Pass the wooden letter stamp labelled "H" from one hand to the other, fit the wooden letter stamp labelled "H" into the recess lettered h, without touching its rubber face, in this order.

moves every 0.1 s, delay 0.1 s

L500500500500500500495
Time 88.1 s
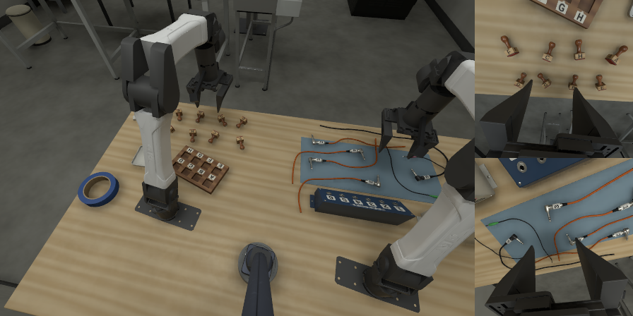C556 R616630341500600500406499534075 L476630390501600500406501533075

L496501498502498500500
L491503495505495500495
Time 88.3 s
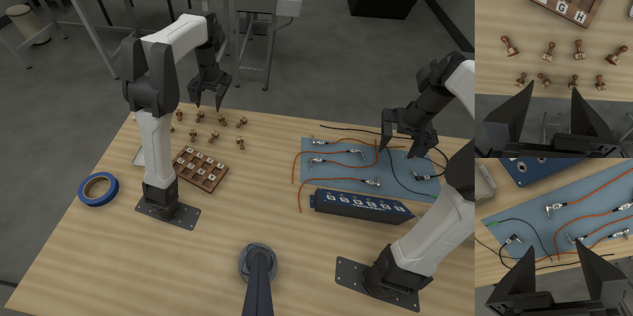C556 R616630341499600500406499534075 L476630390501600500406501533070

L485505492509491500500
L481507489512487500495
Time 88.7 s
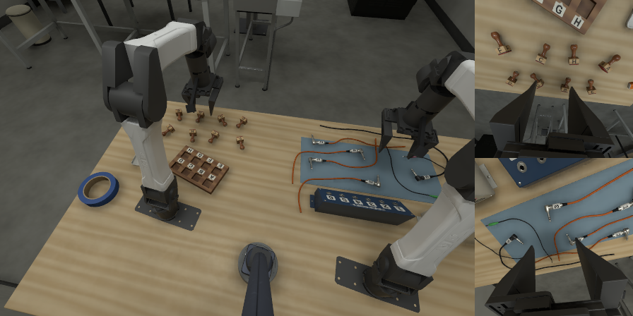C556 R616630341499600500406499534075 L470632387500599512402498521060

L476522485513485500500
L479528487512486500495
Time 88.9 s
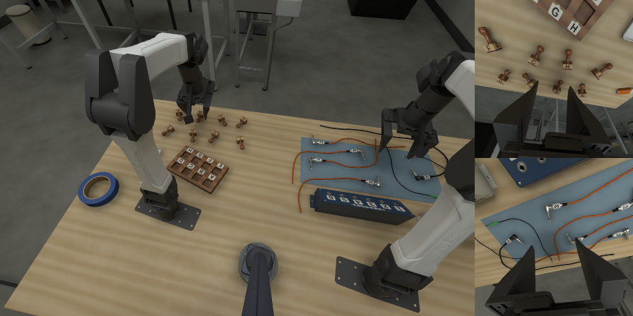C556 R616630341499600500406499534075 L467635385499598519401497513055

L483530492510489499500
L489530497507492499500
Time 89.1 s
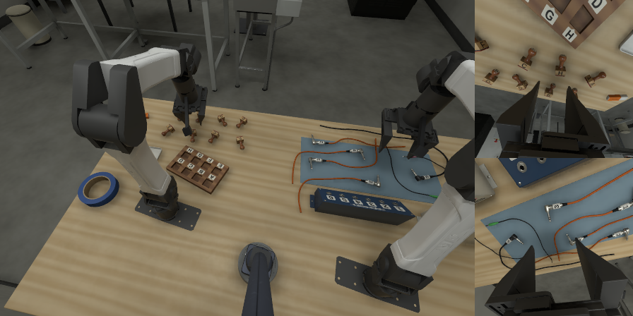C556 R616630341499600500406499534075 L462641382497596528400497502050

L494522500504495500500
L497512500
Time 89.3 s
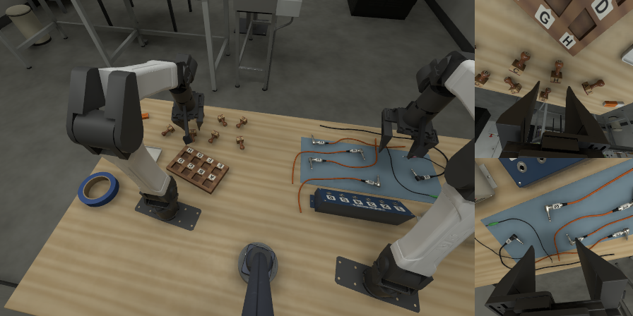C556 R616630341499600500406499534075 L460647381497595531400498498050

hold
hold
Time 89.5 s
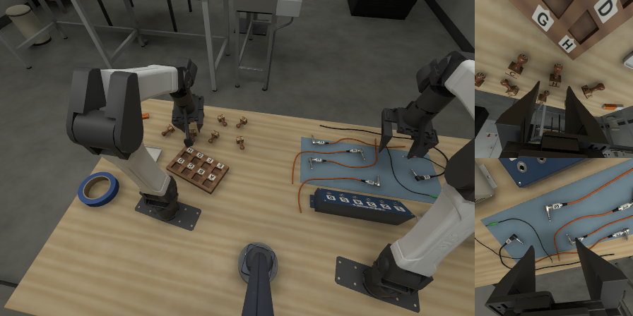C556 R616630341499600500406499534075 L460648381496595532400497497050

hold
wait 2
L498509506501499500495
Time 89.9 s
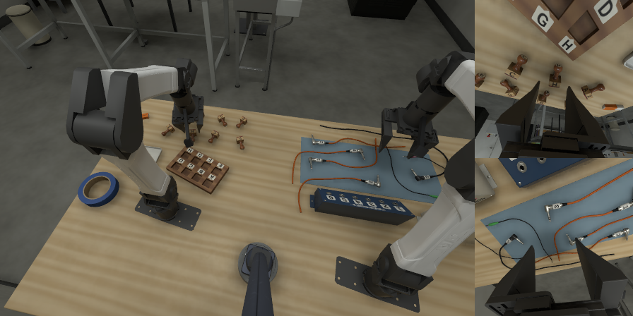C556 R616630341499600500406499534075 L460648381496595532400497497050

L497518510502499500490
L496522511
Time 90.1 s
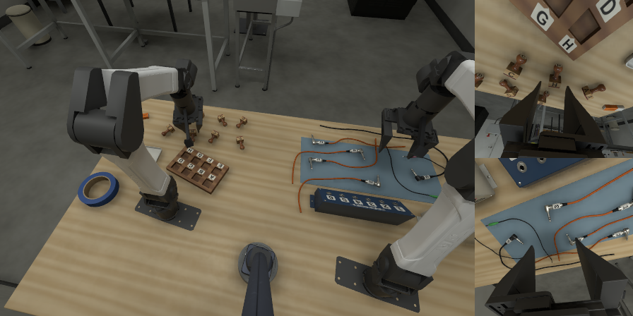C556 R616630341499600500406499534075 L460650382496595532400497496040

L497519508
L498512504
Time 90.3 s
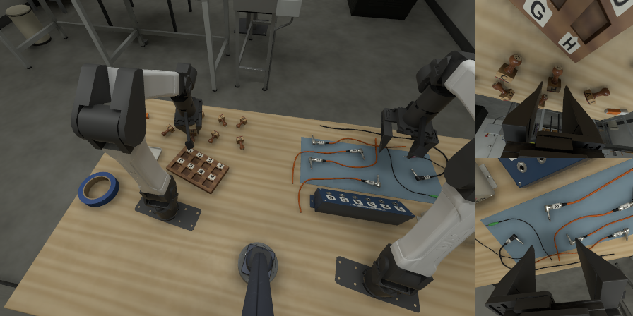C556 R616630341499600500406499534075 L459654384496594533400498496040

L499506502
hold
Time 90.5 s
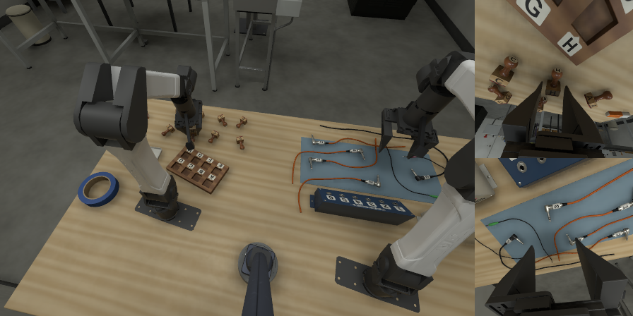C556 R616630341499600500406499534075 L459656385496594533400497496040

hold
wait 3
L500501500500500499482
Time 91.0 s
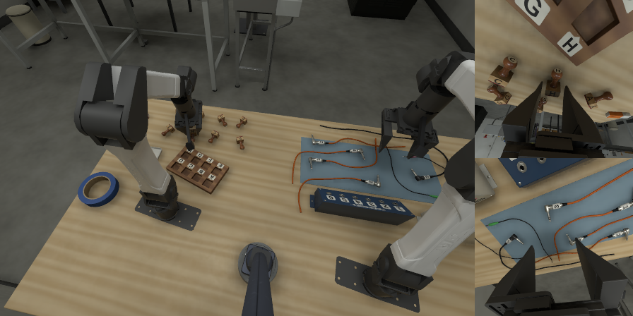C556 R616630341499600500406499534075 L459656385496594533400497496040

hold
hold
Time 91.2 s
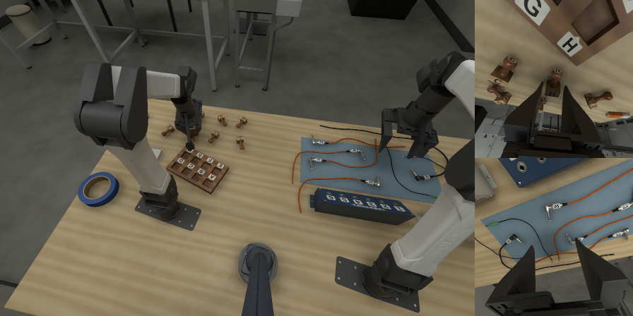C556 R616630341499600500406499534075 L459657385496594533400498495027

hold
hold
L500500500500501500496
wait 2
R491496502504499500497 L504490499499500499500
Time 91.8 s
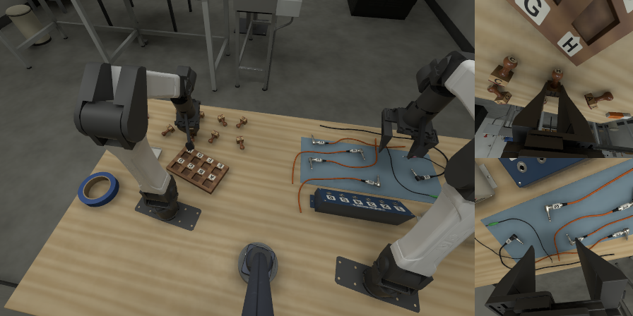C556 R616630341499600500406499534075 L459656385497594533400498496024

R481491503509497500496 L509480498497499497500
R471487504513495499497 L517474493493497492500
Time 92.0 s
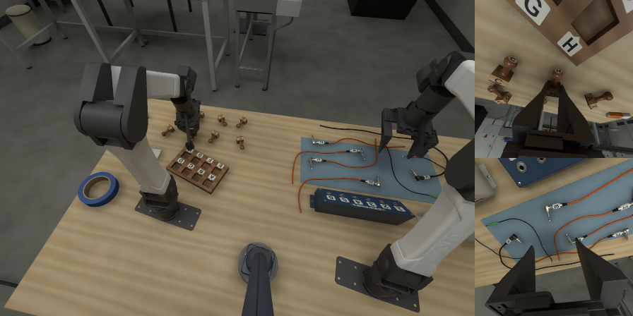C556 R615630341499600502406499533072 L459656385497594533400498496024

R463486504516493499496 L525474486490496488500
R459488504517492499500 L530477481487495487500
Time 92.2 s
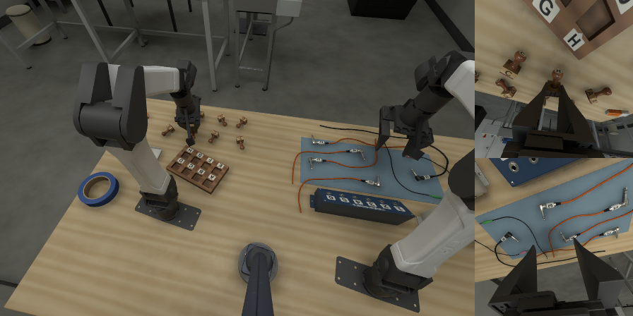C556 R610628342500600510405497530069 L462651384500596529400502494024

R458490504518491499497 L532481480486494486500
R458493505518490499500 L533485479485494486500
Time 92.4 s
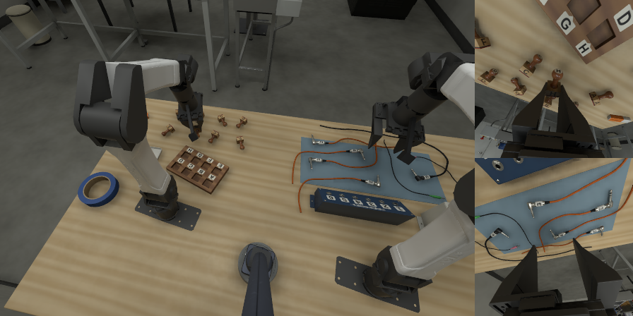C556 R603625343500598520403495525067 L467646381508597522401510491024

R457495504518489499500 L533487478485493486500
R457497503518490499500 L532489478484493488500
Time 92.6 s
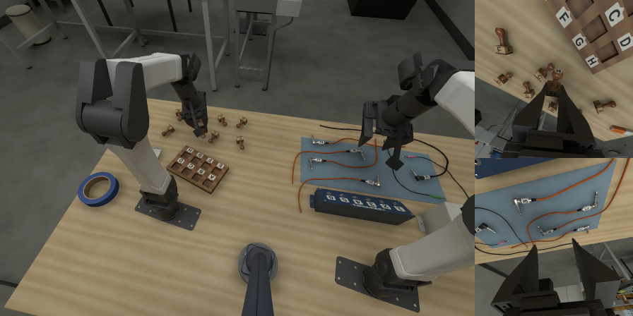C556 R595624344500595532402494517064 L473643377516598513403517486024

R456498502518490499496 L532489477484492488500
R457498501518490500500 L531490478484492488500
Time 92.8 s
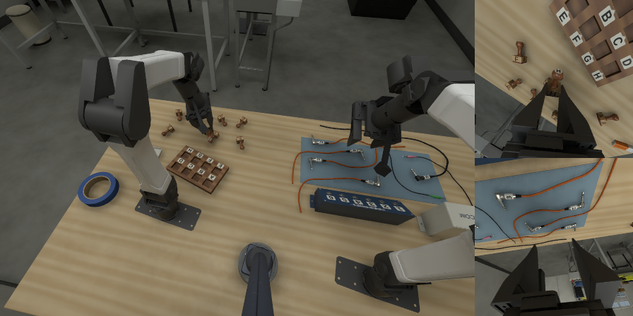C556 R587623344497590543401493509064 L479641373523597504405523480024

R457499501518490500496 L532490477483492489500
R457499500518491501500 L530490478483492490500
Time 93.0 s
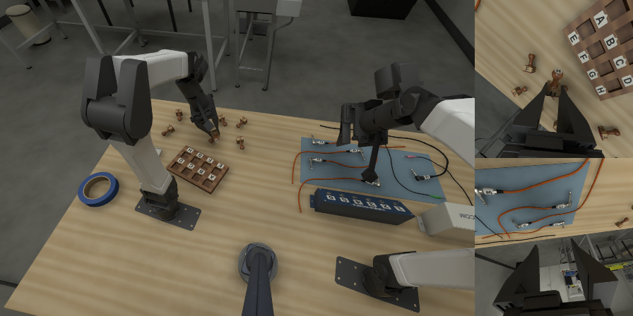C556 R578623345494585552400492502060 L484640368530595496408528472024

R457498498518491502500 L529489478483492490500
R456498496518491503500 L528489479483492490500
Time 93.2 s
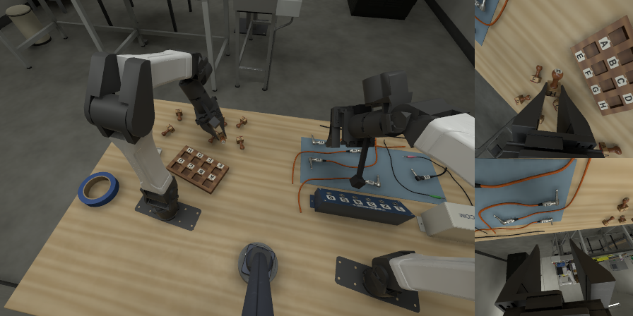C556 R570623345490578561400492494056 L490638364536592487411530465024

R456499495518491504496 L527490480482492490500
R455498493518491506500 L526490480482492491500
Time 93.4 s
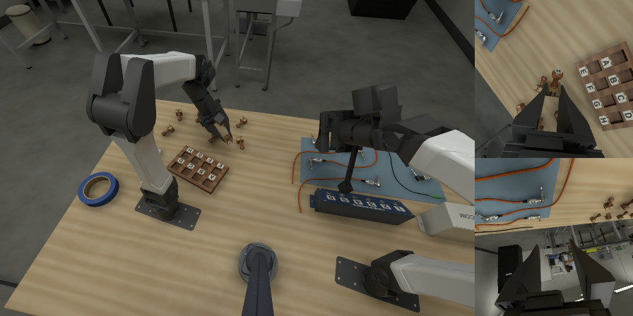C556 R562622344485571569401492487056 L495636360543588479415531457024

R455496491517491507496 L525490481482492492500
R455495488517492509500 L524490481481493492500
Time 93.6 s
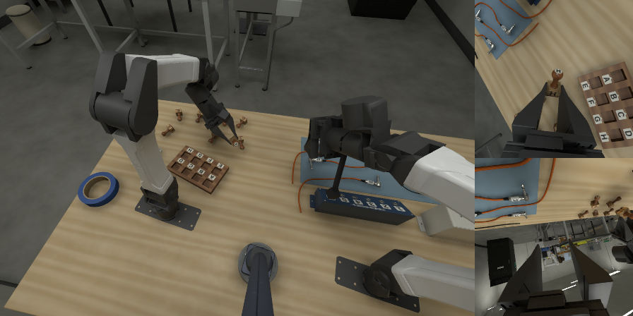C556 R553622343478562576403490479052 L500634357549582472419531450024

R455495486516492510497 L523490482481493492500
R456495483516492511500 L521491483483493492500
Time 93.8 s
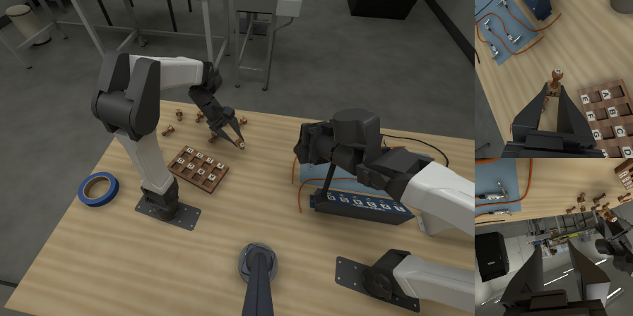C556 R545622341470552580405488472048 L504632353554576465423529443024

R458495482514492512500 L518493486485494493500
R460495483513493512500 L515494489487495494500
